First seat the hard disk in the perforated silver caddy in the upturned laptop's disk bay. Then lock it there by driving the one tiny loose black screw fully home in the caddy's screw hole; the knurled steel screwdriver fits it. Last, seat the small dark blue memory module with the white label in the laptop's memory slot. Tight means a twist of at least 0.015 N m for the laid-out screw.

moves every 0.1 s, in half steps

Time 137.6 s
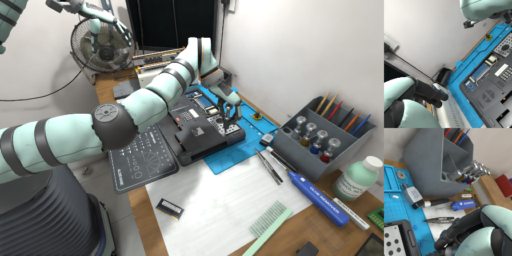C543 R528592359498600491586497449010t514529604i520548605m505554605e465559313 L445549393499600500413499451081t513510603i518411604m503410605e373508436

R491490496500406500500e523514398
R491494496502404500500
R491496498502404502500
R494496499500404502500
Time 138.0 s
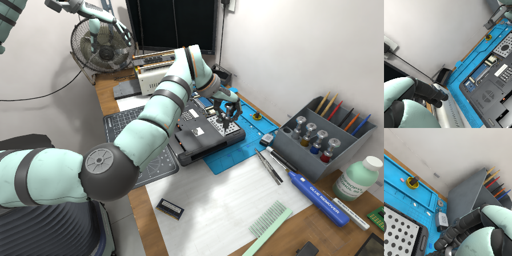C543 R527591359504600492598497519010t514529604i520548605m505554605e468562291 L445549392499600500413500451081t513510603i518411604m503410605e373508436

R496496499500404500500
R495496497502404500500
R497494496502404502500
R497494496502404502500
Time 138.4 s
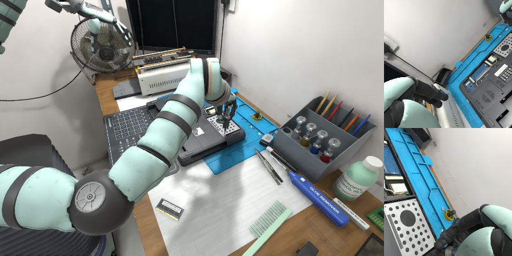C543 R527591358508600497560498580010t514529604i520548605m505554605e468566283 L445549392499600500413500451081t513510603i518411604m503410605e373508436

R497496496502404500500
R498496498502410500500
R496496501502444500500
R494496501502480500500
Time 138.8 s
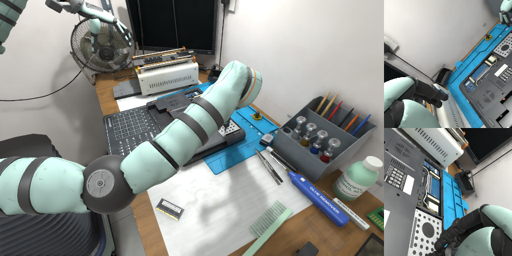C543 R527591358508600503503497600010t514529604i520548605m505554605e468566291 L445549392499600500413500451081t513510603i518411604m503410605e373508436

R496496499500498500500
hold
hold
R497500496
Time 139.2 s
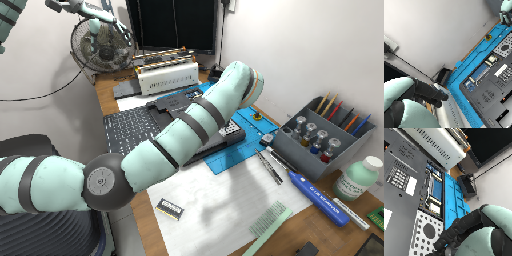C543 R527591358508600503502496600010t514529604i520548605m505554605e468566292 L445549392499600500413500451081t513510603i518411604m503410605e373508436

R497504494
R497504494502500500500
R495502497
R496502499t499506498i499497499
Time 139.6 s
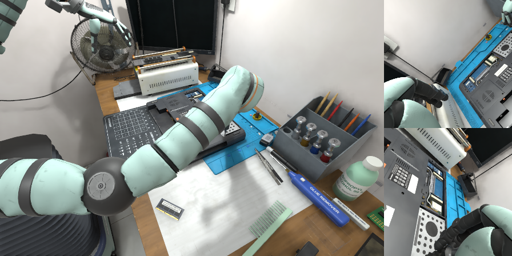C543 R527593357508600504502496600010t514529604i520548605m505554605e468567290 L445549392499600500413500451081t513510603i518411604m503410605e373508436

R496504501500502500500
R496502501500510500500
R496500501500524500500
R496500503498560500500
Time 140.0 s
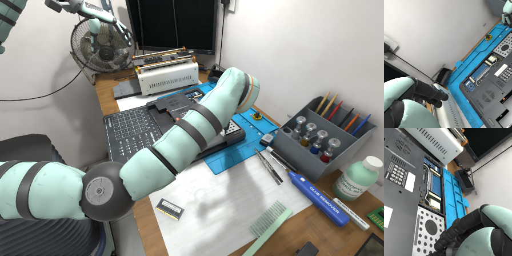C543 R527593357508600504511496599010t513529604i520547605m505554605e468568288 L445549392499600500413500451081t513510603i518411604m503410605e373508436

R497500505498594500500
R497500505500608500500
R497500507500610500500
R500500508500610498500
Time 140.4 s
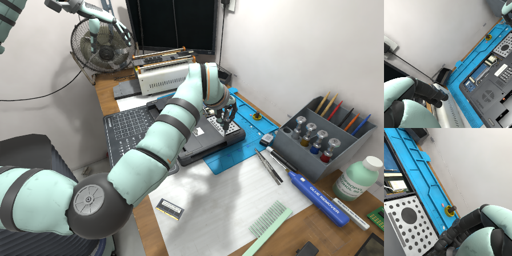C543 R526593358507600496577497564010t512528604i519547604m505554605e468566283 L445549392499600500413500451081t513510603i518411604m503410605e373508436

R503500506500612498500
R505500503500612498500
R505498503500610498500
R503498504498606498500
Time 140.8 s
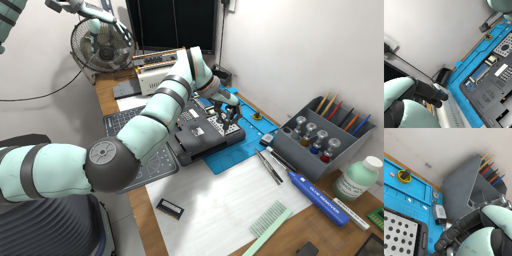C543 R528593359501600493599497484010t512528604i519547604m505554605e468562300 L445549392499600500413500451081t513510603i518411604m503410605e374508436

R502498502498600498500t502507499i500499500
R500498498497568496500
R495498497497528496500
hold
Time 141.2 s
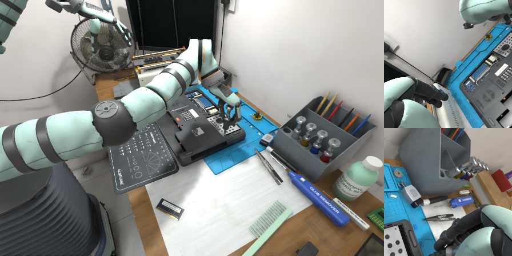C543 R529593359498600492579496439010t513529604i520548605m505554605e463559319 L445549393499600500413500451081t513510603i518411604m503410605e373508436

hold
R495494495
R493488497500494500500
R491486498500460500500
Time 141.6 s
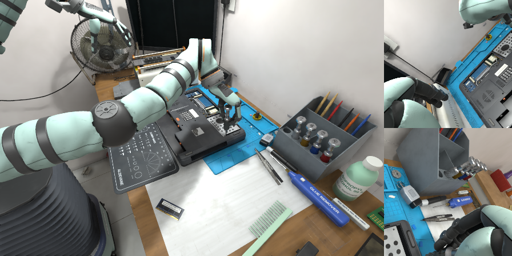C543 R529593359499600491580496440010t513529604i520548605m505554605e463559318 L445549392499600500413499451081t513510603i518411604m503410605e373508436

R491486498500422500500e528512405
R489488496500406500500e523512398
R489492496500404502500e513516408
R491496498500404502500e507518419
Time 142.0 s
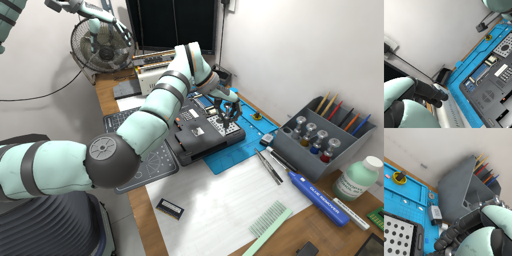C543 R527591359504600492600496501010t514529604i520548605m505554605e468561296 L445549392500600500413500451081t513510603i518411604m503410605e373508436

R493498497500404500500
R493496497502402500500
R495494497502402502500
R497494494502404502500
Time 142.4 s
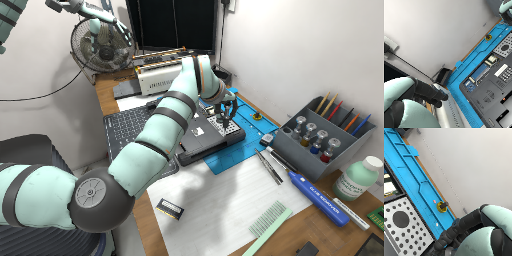C543 R526591359508600496573497568010t514529604i520548605m505554605e468565283 L445549392499600500413500451081t513510603i518411604m503410605e373508436

R497496494502404500500
R497496496502404500500
R498496498502410500500
R496496501502444500500
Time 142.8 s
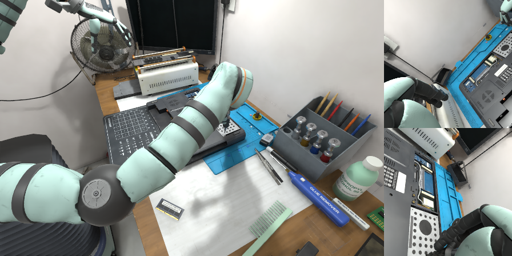C543 R526591358508600503510496599010t514529604i520548605m505554605e468567288 L445549392499600500413500451081t513510603i518411604m503410605e373508436

hold
R496494499
hold
hold
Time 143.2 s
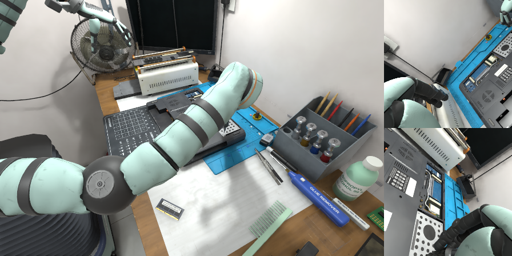C543 R526591358508600504502495600010t514529604i520548605m505554605e468566290 L445549392499600500413500451081t513510603i518411604m503410605e373508436

hold
R500502498496500501500
R501506496494500499500
R499504496496500499500
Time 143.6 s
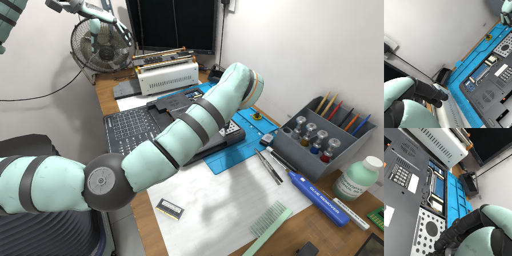C543 R527592357508600502502498600010t514529604i520548605m505554605e468566291 L445549392499600500413500451081t513510603i518411604m503410605e373508436

R496502499
R496502499
R496504499
hold
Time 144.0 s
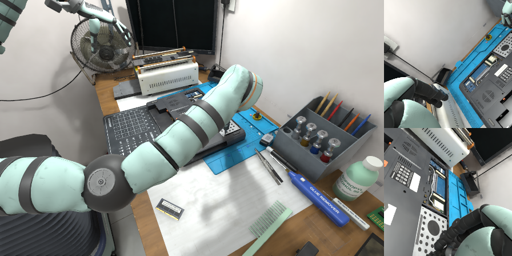C543 R527593357508600502502498600010t514529604i520548605m505554605e468567291 L445549392500600500413500451081t513510603i518411604m503410605e373508436

hold
hold
R498502500498540500500
R498500502498578500500
R496500503500588500500
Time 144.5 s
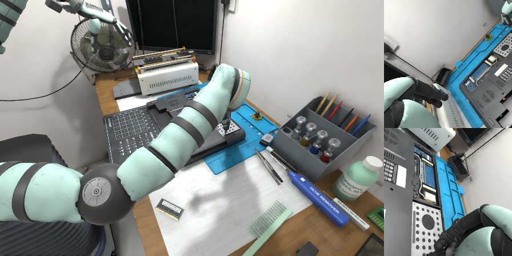C543 R527593358508600498531500595010t513529604i520548605m505554605e468567286 L445549392499600500413500451081t513510603i518411604m503410605e373508436

R499502504502590500500
R499500504500592500500
R499500504500586500500
R500500502502552498500
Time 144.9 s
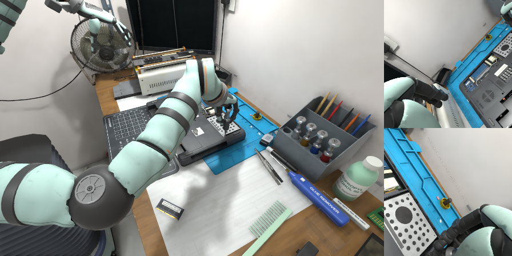C543 R527593358505600494583499555010t513529604i520548605m505554605e468564285 L445549392499600500413500451081t513510603i518411604m503410605e374508436

R498500500500518498500
hold
hold
R500500502500544500500
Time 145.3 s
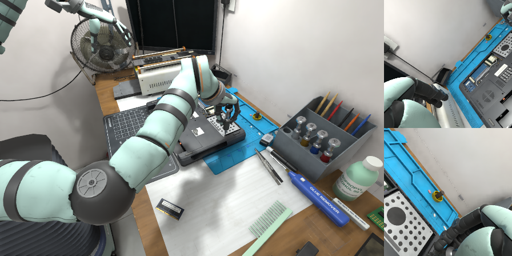C543 R527593358505600493588499548010t513529604i520548605m505554605e468563286 L445549392499600500413500451081t513510603i518411604m503410605e373508436

R501502504500586500500
R503500504500600500500
R502500502498602500500
R502500500498602498500
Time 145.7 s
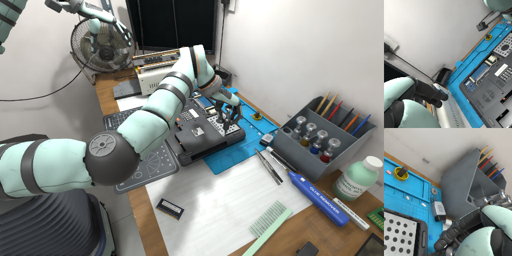C543 R528593359498600493598500480010t513529604i520548605m505554605e468560302 L445549392499600500413500451081t513510603i518411604m503410605e374508436

R502500500498596498500
R498500498498560498500
hold
Rt499507498i499498499m501496499
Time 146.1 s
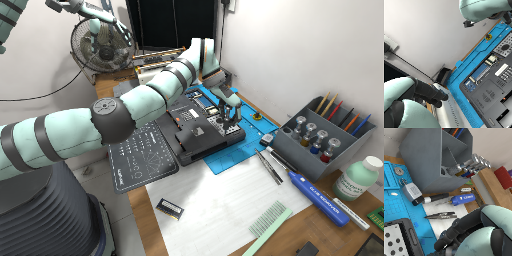C543 R528593359495600493579499438010t513529604i520548605m505554605e463558319 L445549393499600500413500451081t513510603i518411604m503410605e373508436

hold
hold
R495496497
R496490499500494500500
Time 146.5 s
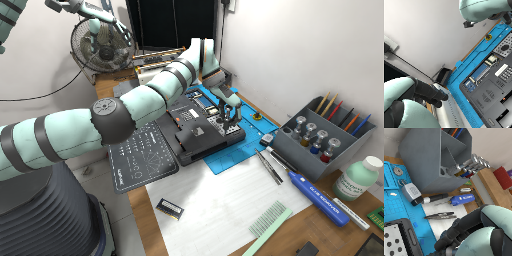C543 R528593359496600493579499439010t512529604i519548605m506555605e463557319 L445549392499600500413500451081t513510603i518411604m503410605e373508436

R494486499500460500500
R491486498502424500500
R489490496502408500500e523512398
R489494496500404500500t501507498
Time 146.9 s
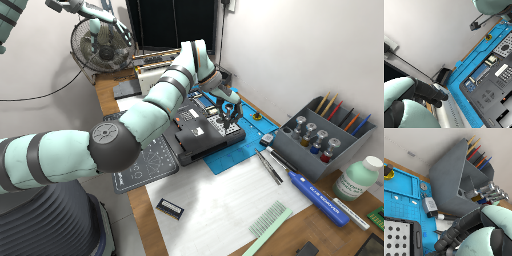C543 R528592359500600492598499482010t512529604i519548605m506555605e468559302 L445549392499600500413500451081t513510603i518411604m503410605e373508436

R491496498500402502500
R494496499500402502500
R493496497502404500500
R493496497502404500500
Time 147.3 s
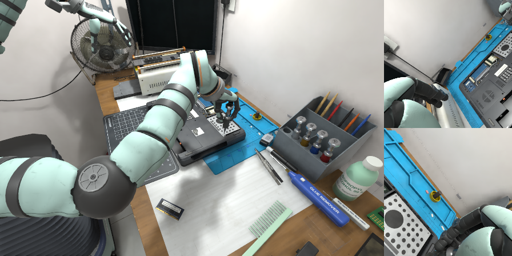C543 R527592359505600493585499553010t513529604i519548605m506555605e468563286 L445549392499600500413500451081t513510603i518411604m503410605e373508436

R495496495502404502500
R497496496502404502500
R497494496502404500500
R497496496502410500500
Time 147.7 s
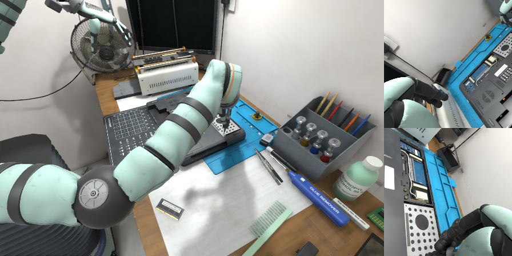C543 R526591358508600498527499596010t513529604i519548605m506555605e468566287 L445549392499600500413500451081t513510603i518411604m503410605e373508436

R496496501502444500500
R494496501500482500500t502507497m499495498
hold
hold
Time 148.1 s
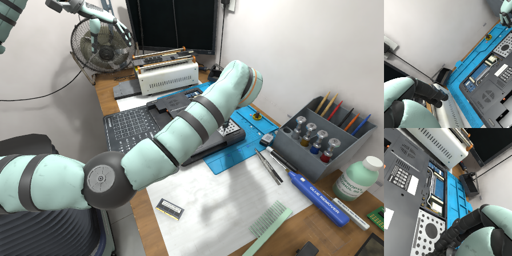C543 R526592358508600501502499600010t513529604i519548605m505554605e468565292 L445549392499600500413500451081t513510603i518411604m503410605e373508436

hold
hold
R500500498504500499500
R503502493506500499500
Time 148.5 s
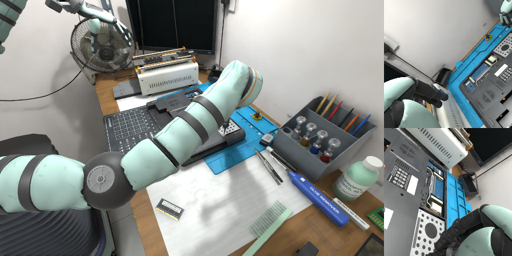C543 R527592358508600502502497600010t514529604i519548605m505554605e468566292 L445549392499600500413500451081t513510603i518411604m503410605e373508436

R500502492504500499500
R497502496
R496504501
R496504501500502500500
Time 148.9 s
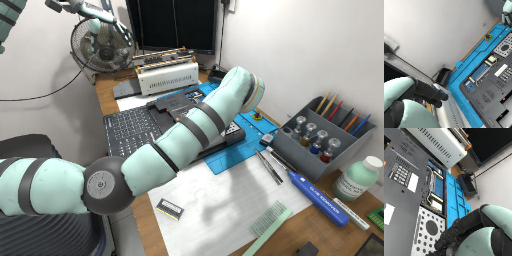C543 R527593357508600504502496600010t514529604i519548605m505554605e468567291 L445549392499600500413500451081t513510603i518411604m503410605e373508436

R496502501500510500500t500506499
R496500501500524500500
R496500501500560500500
R496500503498594500500
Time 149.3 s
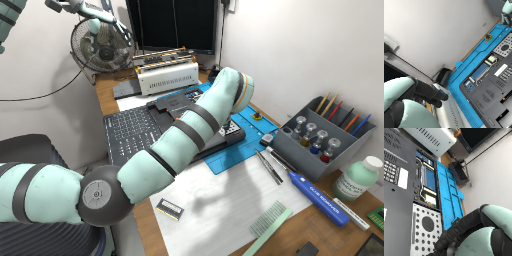C543 R527593357509600502526496596010t513529604i519548605m505554605e468568285 L445549392499600500413500451081t513510603i518411604m503410605e373508436

R494500503500608500500
R497502505502610500500
R499502506500610500500
R501500506500612498500
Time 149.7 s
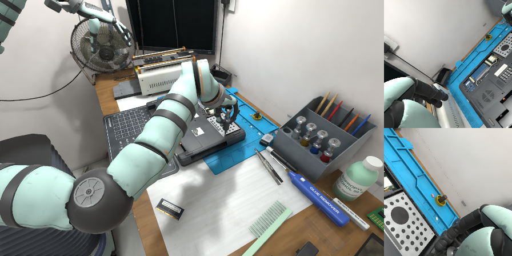C543 R527594358506600495589497546010t513529604i519547605m505554605e468564285 L445549392499600500413500451081t513510603i518411604m503410605e373508436

R503500506500612498500
R503500504498612498500
R502500502498608498500
R502500502498600498500
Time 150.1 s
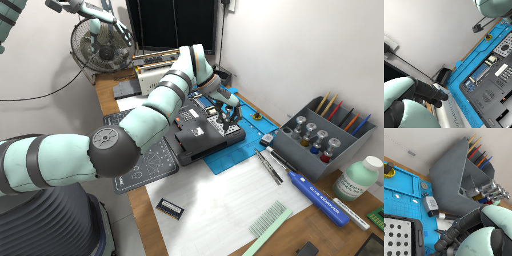C543 R528594359500600492593497464010t513528604i519547604m505554605e467561306 L445549392499600500413500451081t513510603i518411604m503410605e374508436

R498498498498566498500
R493498497497526496500
hold
hold
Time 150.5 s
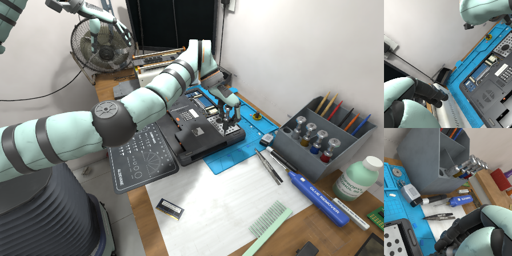C543 R528594359498600491579496439010t513528604i519547605m505554605e463559318 L445549392499600500413500451081t513510603i518411604m503410605e373508436

hold
hold
hold
hold
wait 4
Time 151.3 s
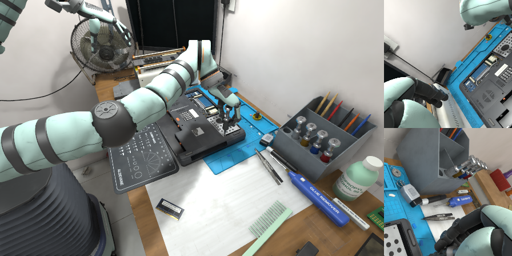C543 R528594359499600491579495439010t513528604i519547605m505554605e463559318 L445549392499600500413500451081t513510603i518411604m503410605e373508436

R495494497
R495488497500494500500
R493486497500460500500
R491486498500424500500t500508497i500499499m500496499e528510405
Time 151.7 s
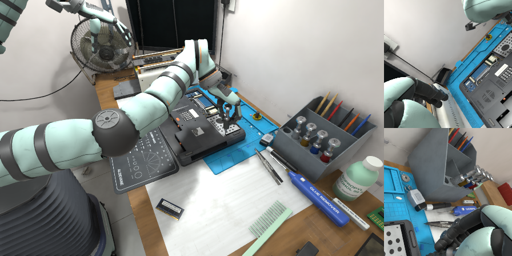C543 R528592359501600491590495457010t513528604i519548605m505554605e465559313 L445549393499600500413499451081t513510603i518411604m503410605e373508436

R491488496500408500500
R491492496500404502500
R493494497502402502500
R494496499502402502500
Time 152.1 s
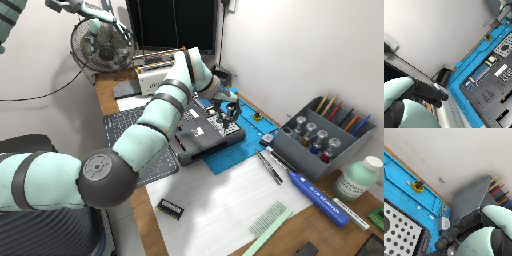C543 R527592359506600493596496528010t513529604i520548604m505555605e469562291 L445549392499600500413500451081t513510603i518411604m503410605e373508436

R495496497502404500500
R495496497502404500500t500506498i500498500
R495494497502402502500
R497494496502404502500
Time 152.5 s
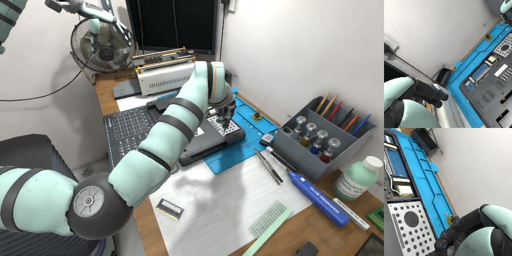C543 R527591358509600499552497586010t513529604i520548605m505555605e468566282 L445549392499600500413500451081t513510603i518411604m503410605e373508436

R500496498502404500500
R498496500502410500500
R496496501502444500500
hold
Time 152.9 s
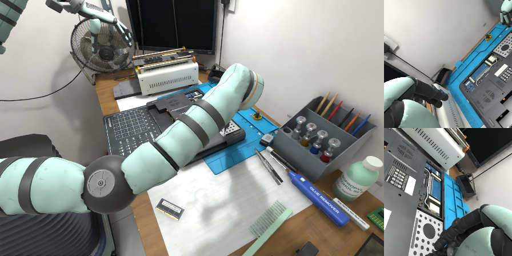C543 R527592358508600505502495600010t513529604i520548605m505555605e468566291 L445549392499600500413499451081t513510603i518411604m503410605e373508436

hold
hold
R498498498
R499502496502500500500
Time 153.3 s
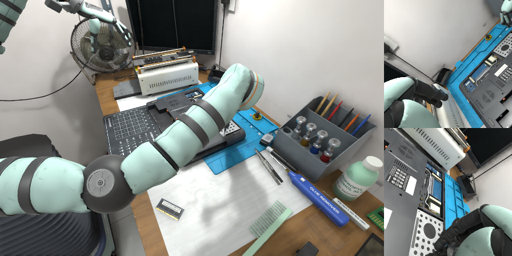C543 R527592358508600505502495600010t513529604i520548605m505555605e468566291 L445549392499600500413500451081t513510603i518411604m503410605e373508436

R499504496
R498502498
R496502501
R496504501500502500500
